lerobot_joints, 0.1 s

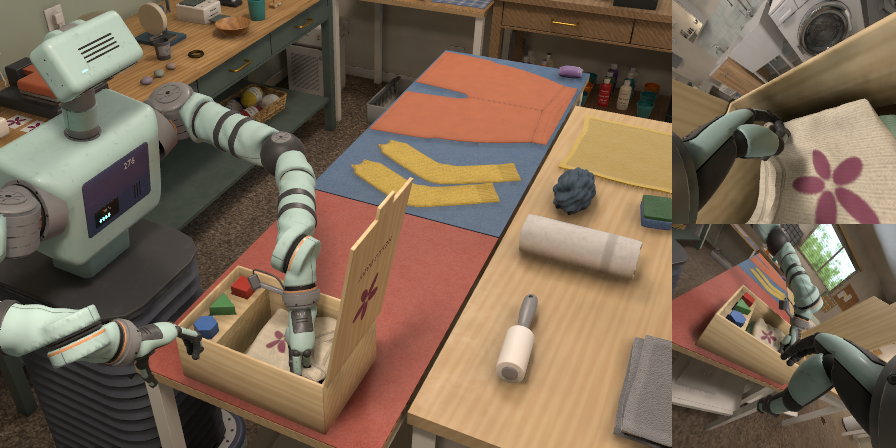R joints 94 99 -84 102 163 -65 -44, 476 -309 192, 6 16 -98, 34 92 17, 60, tips 12 3 105, 17 76 105, 3 76 105. L joints 97 16 -79 58 102 -62 27, 584 -118 62, -6 7 -100, -61 79 9, 0, tips 28 -66 79, 24 -92 102, 4 -34 54. Torso joints 220. Base. Camera 1074 -869 1004, -39 71 -58, 89 46 -3
{"right_j1.pos": 93.6, "right_j2.pos": 98.5, "right_j3.pos": -84.2, "right_j4.pos": 101.8, "right_j5.pos": 163.3, "right_j6.pos": -65.5, "right_j7.pos": -44.1, "right_grip.pos": 74, "right_thumb_x.pos": 12.2, "right_thumb_y.pos": 3.1, "right_thumb_z.pos": 104.6, "right_index_x.pos": 17.5, "right_index_y.pos": 75.6, "right_index_z.pos": 105.1, "right_middle_x.pos": 3.4, "right_middle_y.pos": 75.6, "right_middle_z.pos": 105.0, "left_j1.pos": 97.3, "left_j2.pos": 16.4, "left_j3.pos": -78.7, "left_j4.pos": 57.9, "left_j5.pos": 102.2, "left_j6.pos": -61.5, "left_j7.pos": 27.2, "left_grip.pos": 0, "left_thumb_x.pos": 27.8, "left_thumb_y.pos": -65.5, "left_thumb_z.pos": 79.4, "left_index_x.pos": 23.7, "left_index_y.pos": -92.2, "left_index_z.pos": 101.7, "left_middle_x.pos": 4.4, "left_middle_y.pos": -34.1, "left_middle_z.pos": 53.5, "t1.pos": 219.7, "forward.pos": 0.0, "left.pos": 0.0, "turn_left.pos": 0.0}

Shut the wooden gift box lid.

{"right_j1.pos": 93.6, "right_j2.pos": 98.5, "right_j3.pos": -84.2, "right_j4.pos": 101.8, "right_j5.pos": 163.3, "right_j6.pos": -65.5, "right_j7.pos": -44.1, "right_grip.pos": 75, "right_thumb_x.pos": 12.3, "right_thumb_y.pos": 2.9, "right_thumb_z.pos": 104.5, "right_index_x.pos": 17.4, "right_index_y.pos": 75.8, "right_index_z.pos": 105.1, "right_middle_x.pos": 3.5, "right_middle_y.pos": 76.1, "right_middle_z.pos": 105.0, "left_j1.pos": 97.0, "left_j2.pos": 17.1, "left_j3.pos": -78.5, "left_j4.pos": 58.0, "left_j5.pos": 102.3, "left_j6.pos": -61.6, "left_j7.pos": 26.5, "left_grip.pos": 0, "left_thumb_x.pos": 27.6, "left_thumb_y.pos": -65.0, "left_thumb_z.pos": 79.0, "left_index_x.pos": 24.4, "left_index_y.pos": -91.8, "left_index_z.pos": 101.8, "left_middle_x.pos": 4.4, "left_middle_y.pos": -34.1, "left_middle_z.pos": 53.4, "t1.pos": 219.7, "forward.pos": 0.0, "left.pos": -0.1, "turn_left.pos": 0.0}
